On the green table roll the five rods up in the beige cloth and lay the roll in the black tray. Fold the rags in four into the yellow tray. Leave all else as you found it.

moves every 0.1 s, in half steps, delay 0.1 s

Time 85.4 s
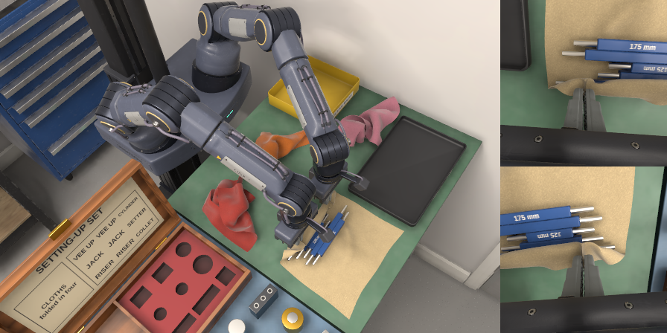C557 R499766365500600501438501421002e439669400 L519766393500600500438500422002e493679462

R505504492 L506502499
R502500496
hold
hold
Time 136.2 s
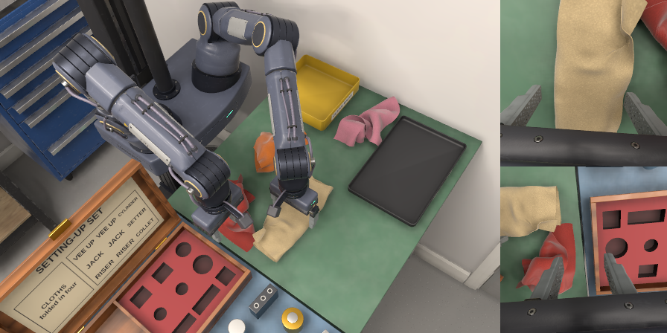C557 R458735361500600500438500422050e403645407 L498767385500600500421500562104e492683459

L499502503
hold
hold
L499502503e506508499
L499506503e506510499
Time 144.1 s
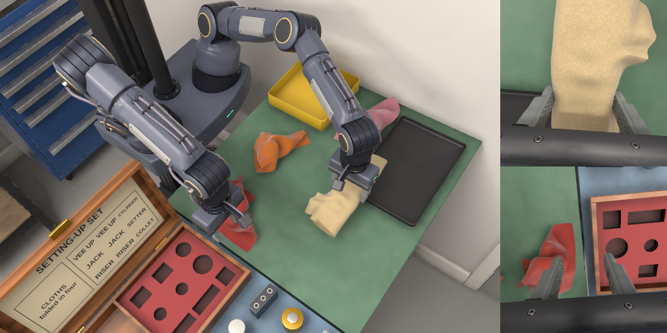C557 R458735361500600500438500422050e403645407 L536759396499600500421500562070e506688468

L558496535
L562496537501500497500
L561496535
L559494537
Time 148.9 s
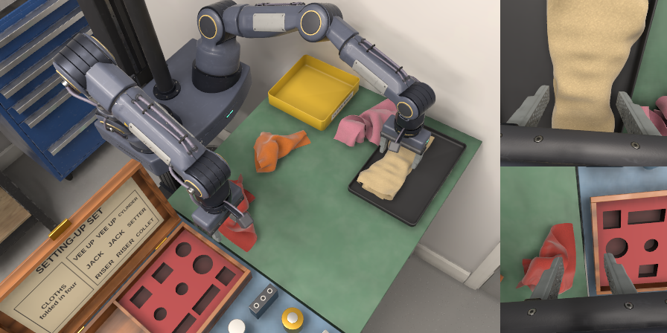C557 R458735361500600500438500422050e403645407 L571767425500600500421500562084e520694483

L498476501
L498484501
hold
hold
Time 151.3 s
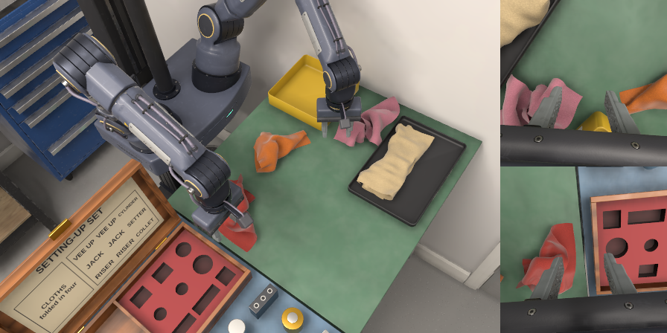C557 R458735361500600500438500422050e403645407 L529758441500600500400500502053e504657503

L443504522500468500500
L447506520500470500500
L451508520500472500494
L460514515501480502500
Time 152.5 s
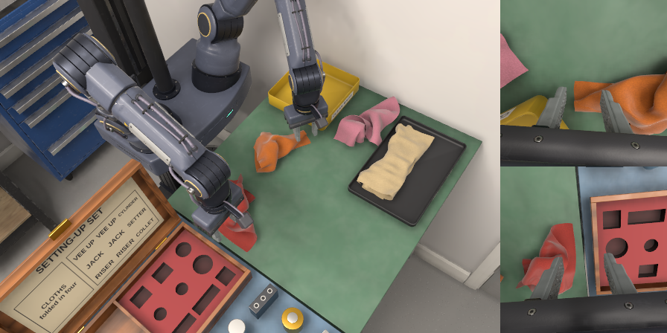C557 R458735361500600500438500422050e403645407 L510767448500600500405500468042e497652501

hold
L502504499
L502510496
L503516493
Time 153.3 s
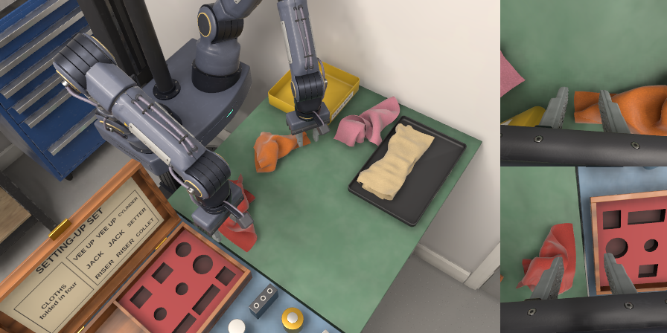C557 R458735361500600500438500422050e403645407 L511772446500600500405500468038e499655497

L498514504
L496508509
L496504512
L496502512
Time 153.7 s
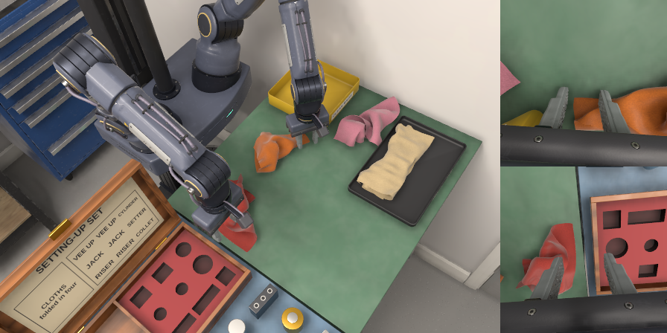C557 R458735361500600500438500422050e403645407 L510774446500600500405500468038e500656497

L496502509
L499504505
L499504503
L499504503
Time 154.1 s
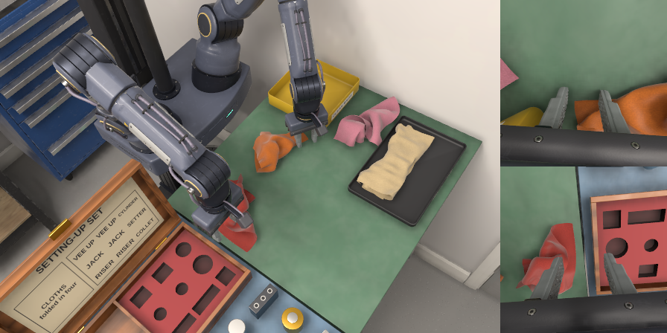C557 R458735361500600500438500422050e403645407 L510775448500600500405500468038e500656497

L499504503
hold
hold
L499502503500500500496
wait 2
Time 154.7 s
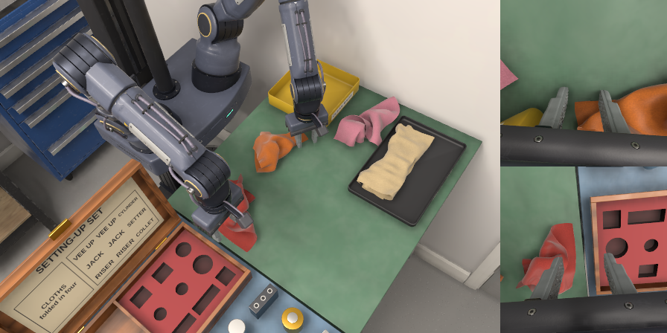C557 R458735361500600500438500422050e403645407 L510775448500600500405500468038e501656497

hold
hold
hold
L499502503500500500495
hold
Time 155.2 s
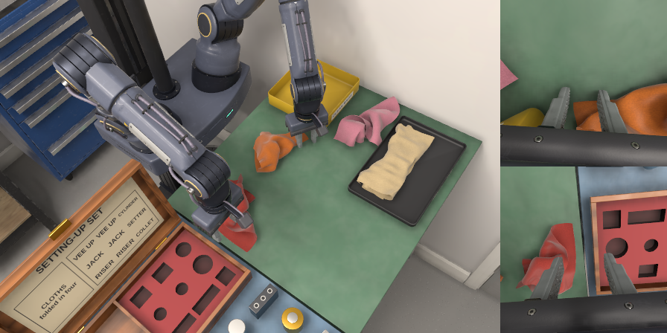C557 R458735361500600500438500422050e403645407 L510775448500600500405500468029e501656497

L499502503502500499496
hold
L498502501499500498496
hold
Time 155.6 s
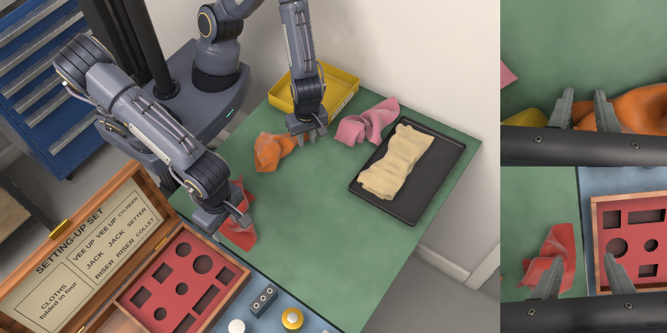C557 R458735361500600500438500422050e403645407 L510775448500600500405500468022e501656497

L499502503500500500494
hold
hold
hold
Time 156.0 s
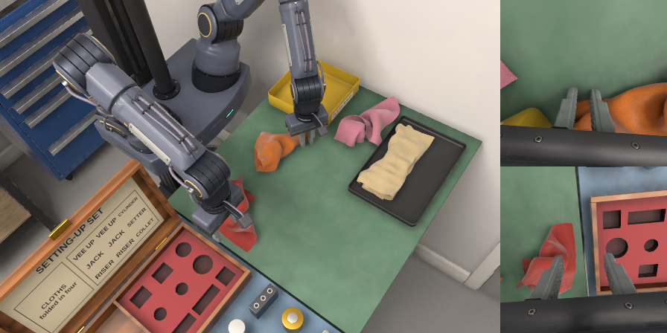C557 R458735361500600500438500422050e403645407 L510775448500600500405500468016e501656497

L499502503499500498496
hold
hold
hold
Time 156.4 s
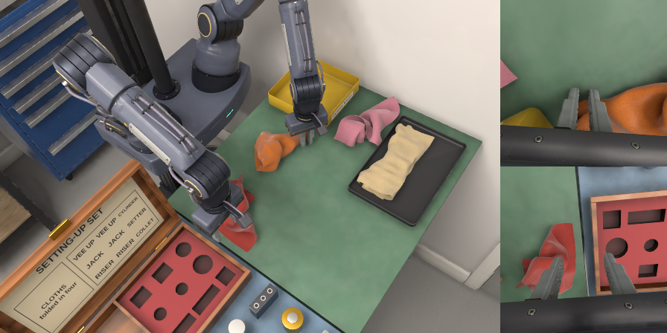C557 R458735361500600500438500422050e403645407 L510775448500600499405500468012e501656497

L501502502502500499497
hold
hold
hold
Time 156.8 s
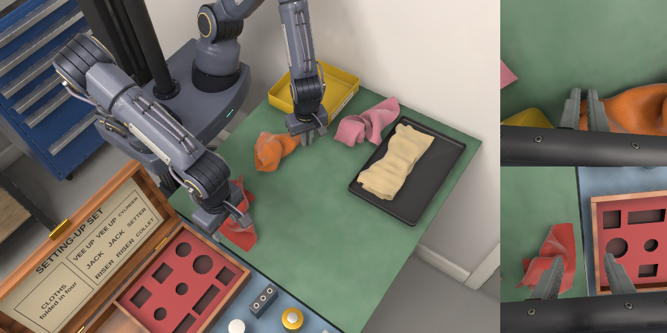C557 R458735361500600500438500422050e403645407 L510775448500600500405500468008e500656497

L499502503500500500497
hold
L498502501500500500504
hold
L498502501500500500495
hold
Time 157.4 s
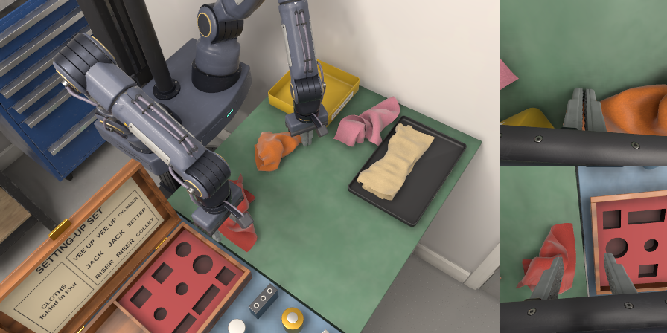C557 R458735361500600500438500422050e403645407 L510775448500600500405500468003e500656497

hold
hold
hold
hold
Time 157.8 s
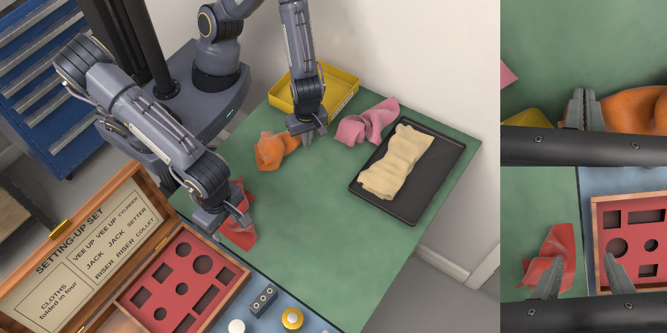C557 R458735361500600500438500422050e403645407 L510775448500600500405500468002e501656497

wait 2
L499498503
L498494501
L500488500
L499482498
L501476497
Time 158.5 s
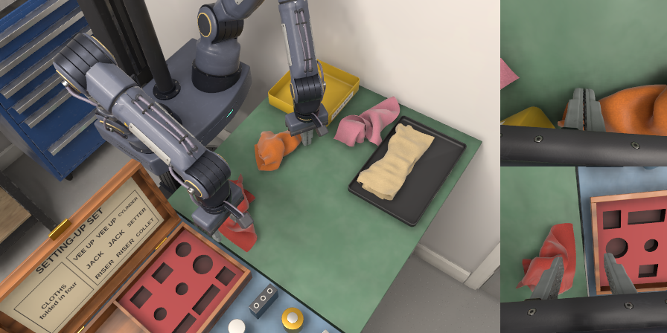C557 R458735361500600500438500422050e403645407 L510774448500600500405500468002e500655498

L500472496
L500466493
L501464490
L500462488
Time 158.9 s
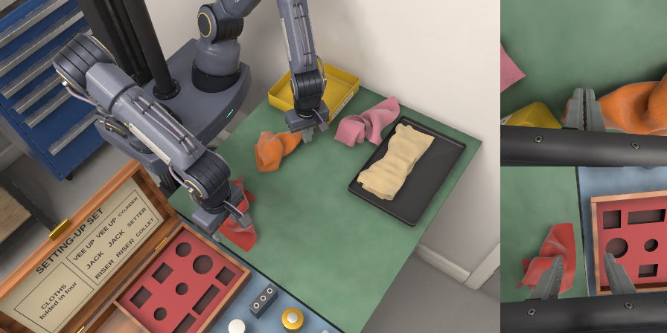C557 R458735361500600500438500422050e403645407 L510769446500600500405500468002e499654500

L501464490
L500470493
L501478495
hold
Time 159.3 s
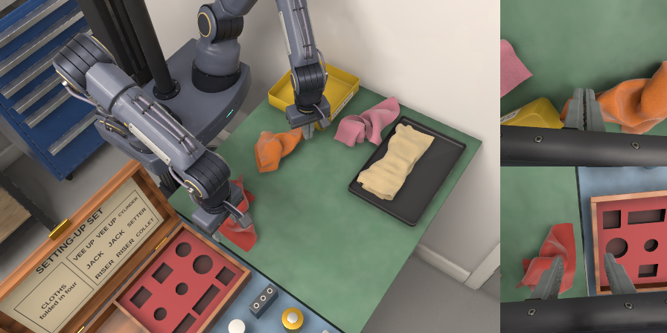C557 R458735361500600500438500422050e403645407 L511762444500600500405500468002e497652502

L498496501
hold
L498498501
hold
L497492499
L497484499
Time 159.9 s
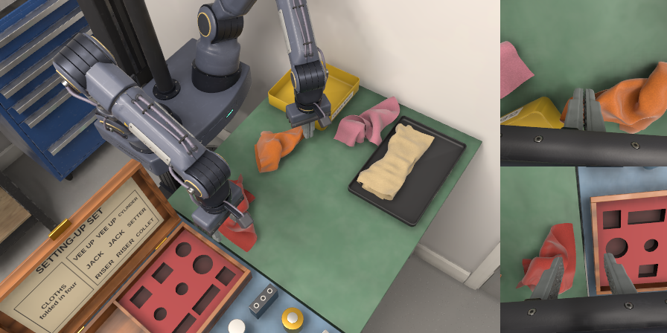C557 R458735361500600500438500422050e403645407 L511760444500600500405500468002e497652502

L497472495
L496462493
L494452490
L493444488
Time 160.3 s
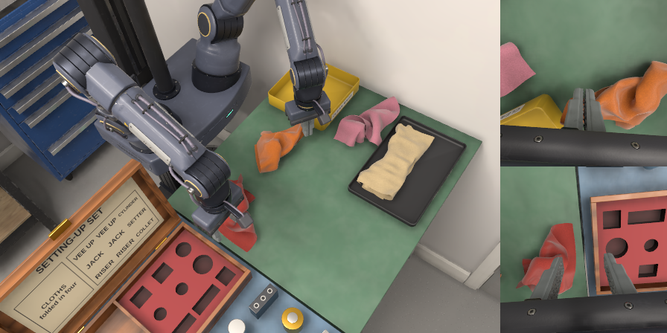C557 R458735361500600500438500422050e403645407 L510754442500600500405500468002e495649504

L493440488
L493438488
L493440488
L493442488498498501500
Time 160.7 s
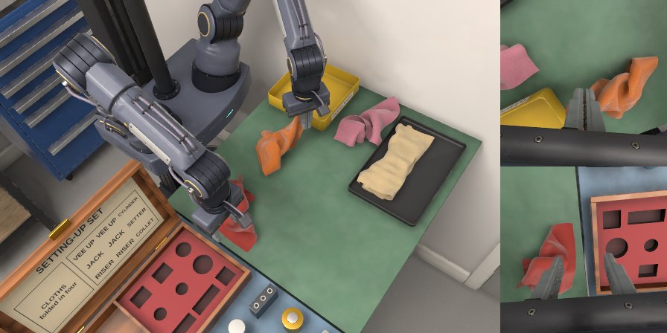C557 R458735361500600500438500422050e403645407 L509742439500600500405500468002e491647507

L494444487499492503500
L496446489499486503500
L496448489499480505500
L496452489497474507500
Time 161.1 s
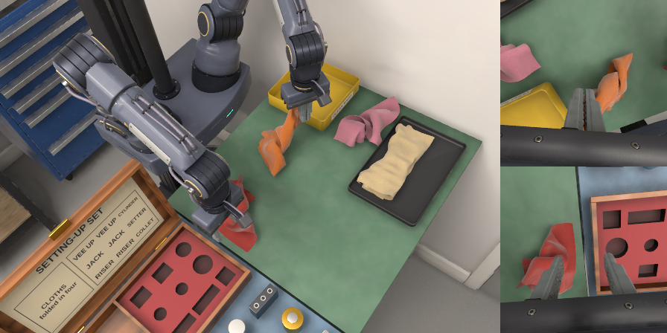C557 R458735361500600500438500422050e403645407 L508733437499600500407499463002e490646508

L497456490497470507500
L498456489497468507500
L498454489498466508500
L498454489498468508500
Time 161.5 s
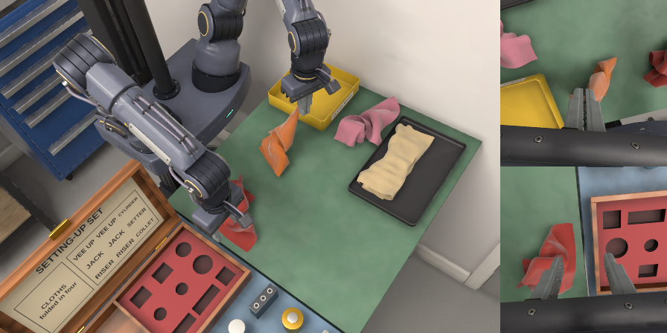C557 R458735361500600500438500422050e403645407 L508723434495600497417494445002e488645509

L497454490497468507500
L497456490497468507500
L497456490496466509500
L498456489496468509500
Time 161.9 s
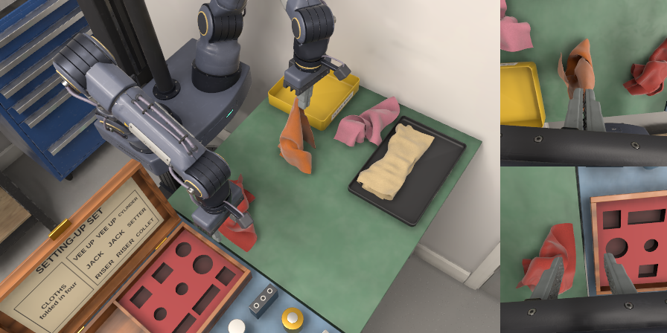C557 R458735361500600500438500422050e403645407 L507714432491599494432489428002e487644509

L498456489497468507500
L498454489497468507500
L497454490498468508500
L498456492498468508500
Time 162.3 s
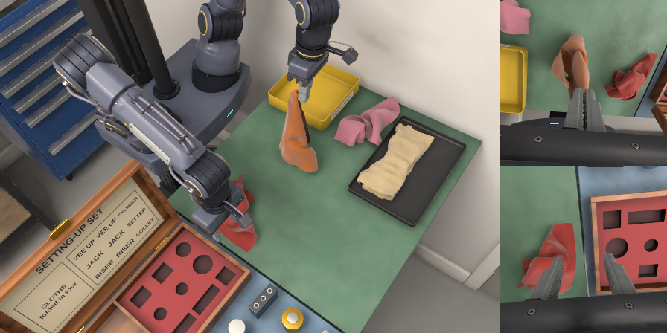C557 R458735361500600500438500422050e403645407 L507705429487598489451484414002e486644509

L497456490497468507500
L497456490495468508500
L498460489497470507500
L499466494497474507500
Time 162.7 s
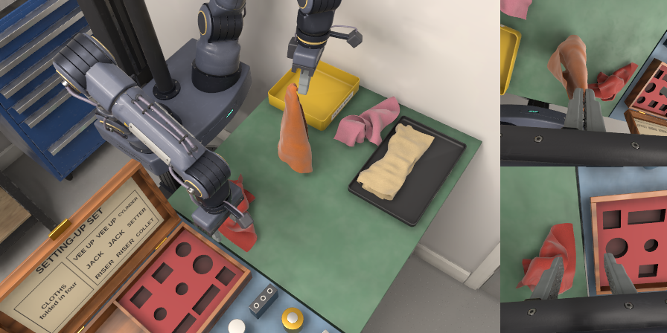C557 R458735361500600500438500422050e403645407 L507696427485597483472480406002e485643509

L498478497498484504500
L499482498499488503500
hold
hold
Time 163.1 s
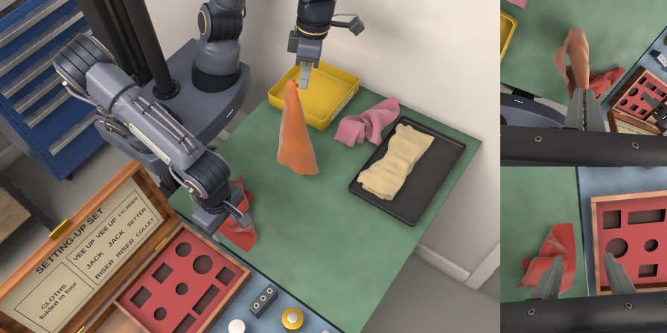C557 R458735361500600500438500422050e403645407 L507691425484597480486478403002e484643508

hold
hold
hold
hold
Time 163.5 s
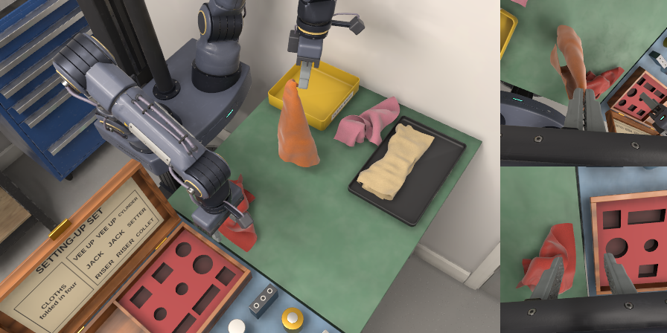C557 R458735361500600500438500422050e403645407 L507691425484597480487478403002e484643508

hold
hold
hold
hold
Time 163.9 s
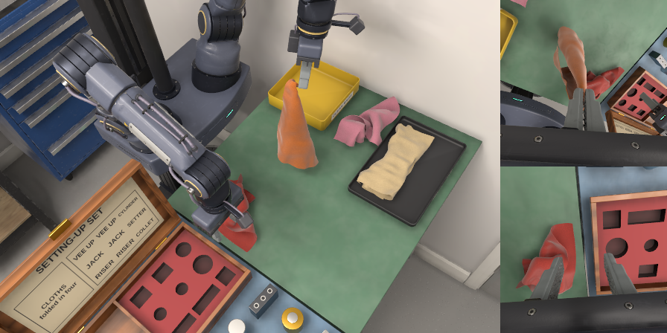C557 R458735361500600500438500422050e403645407 L507691425484597480487478403002e484643508

hold
hold
hold
hold
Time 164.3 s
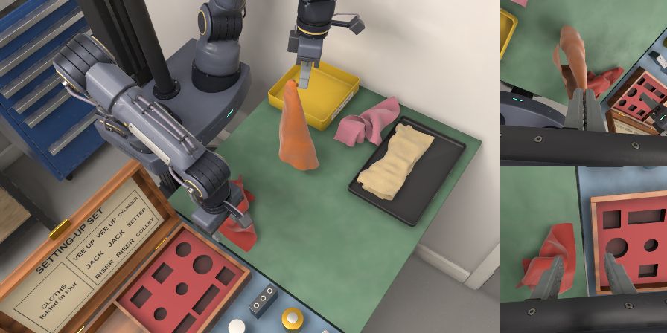C557 R458735361500600500438500422050e403645407 L507691425484597480487478403002e484643508

hold
hold
hold
hold
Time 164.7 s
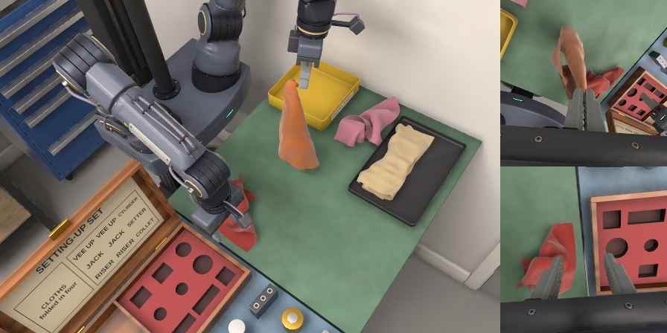C557 R458735361500600500438500422050e403645407 L507691425484597480487478403002e484643508

hold
hold
hold
hold
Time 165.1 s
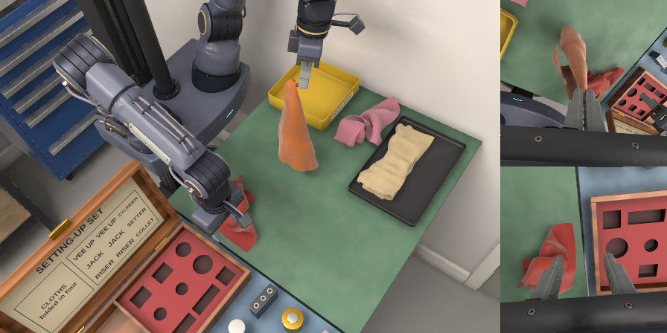C557 R458735361500600500438500422050e403645407 L507691425484597480487478403002e484643508

hold
hold
hold
hold
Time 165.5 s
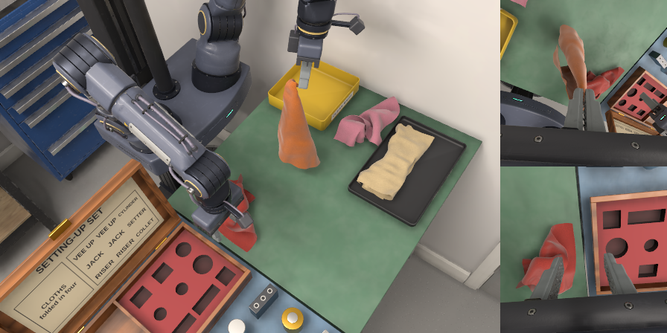C557 R458735361500600500438500422050e403645407 L507691425484597480487478403002e484643508

hold
hold
hold
hold
hold
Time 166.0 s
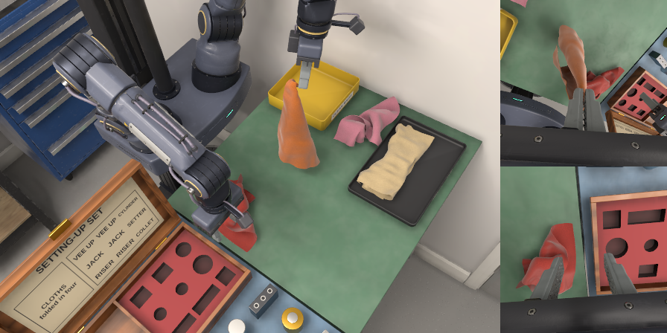C557 R458735361500600500438500422050e403645407 L507691425484597480487478403002e484643508

hold
hold
hold
hold
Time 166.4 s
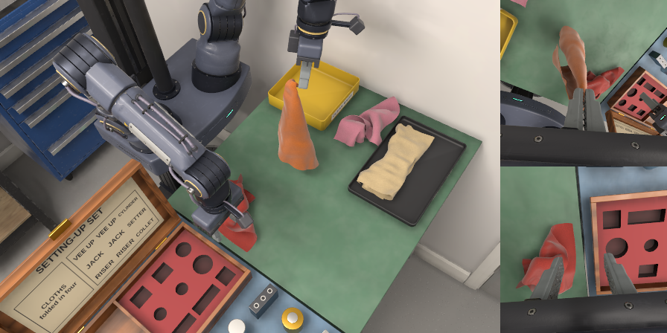C557 R458735361500600500438500422050e403645407 L507691425484597480487478403002e484643508

hold
hold
hold
hold
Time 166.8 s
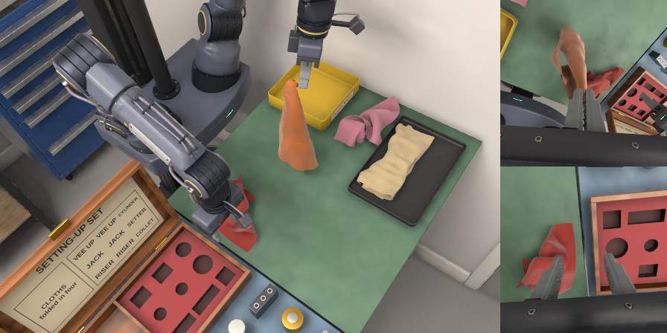C557 R458735361500600500438500422050e403645407 L507691425484597480487478403002e484643508

hold
hold
R500498504502504499500 L498498501497504499500
R503498505504510500500 L500496500496510498500
R506496506509516499500 L503496501496518498500
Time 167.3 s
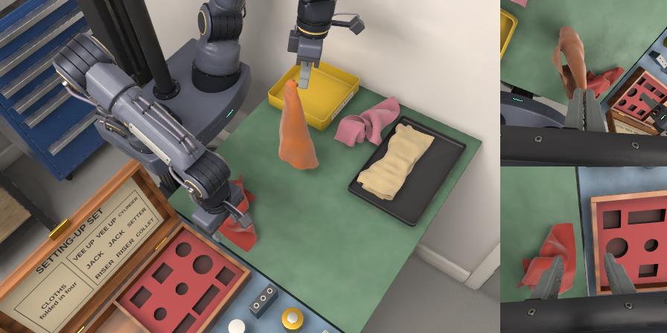C557 R459735361500600501437501422050e403645407 L507691425484597480486478403002e484643508

R507496508511522498500 L503496501497524495500
R508496509513526499500 L504496500496528493500
R509494511515528498500 L504494500496530493500
R511494510517530497500 L504494500494532494500
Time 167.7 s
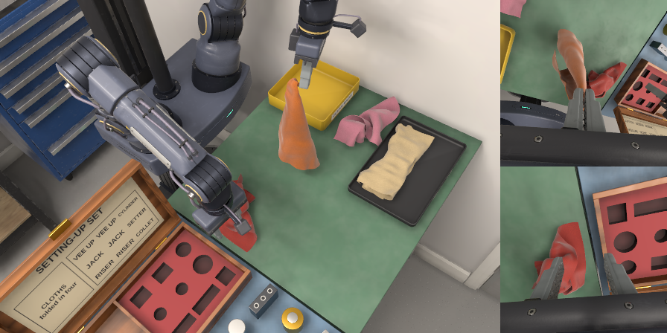C557 R460735362502600508427506432050e404646406 L507690425484597480471476407002e485643508

R511494510515530498500 L504496500494532494500
R509494511515528498500 L505496501493532492500
R509494511515528498500 L504494500495532491500
R508496509517530497500e513506494 L504494500495532491500
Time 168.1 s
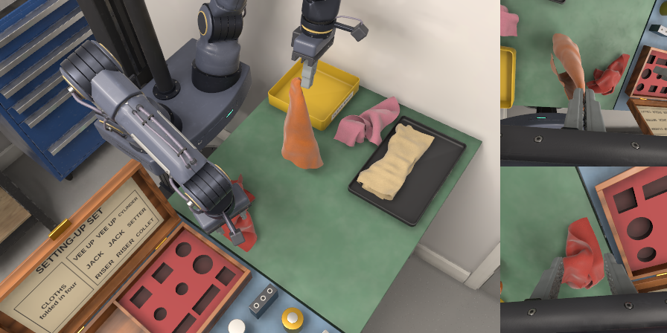C557 R463734364506598519414515452050e406648404 L509689424484597480447474419002e487644507

R511496510517530497500e511506496 L504494500494532494500
R511494510515528498500 L504496500494532494500
R509494511515528498500 L504496500494532494500
R509494511515528498500 L504494500496532493500
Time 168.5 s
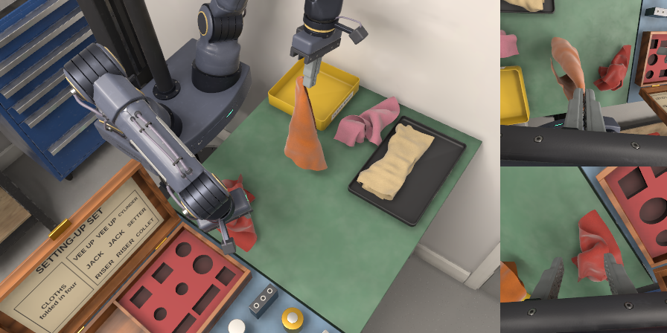C557 R465733366512595527407520471050e407648403 L510688424484597480431474432002e488645506

R509494511515530498500 L504494500496532493500
R511494510515528498500 L504496500493530492500
R511494510517530497500 L504496500493532492500
R511496510517528497500 L504494500494532494500
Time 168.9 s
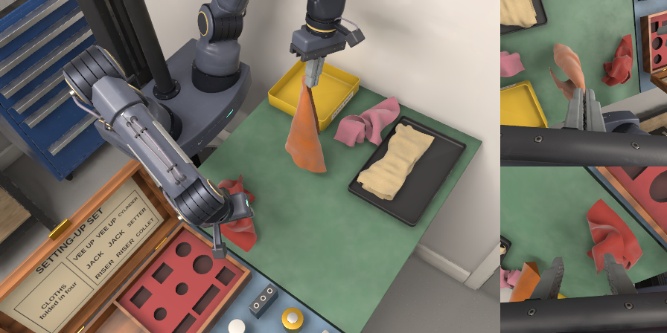C557 R467732367520592534403524493050e407649402 L511688423484597480417476450002e489646505

R509496511515530498500 L504494500496532493500
R509496511515528498500 L504494500496530493500
R509492511515528498500 L504494500493532492500
R508494509515528498500 L504496500493532492500
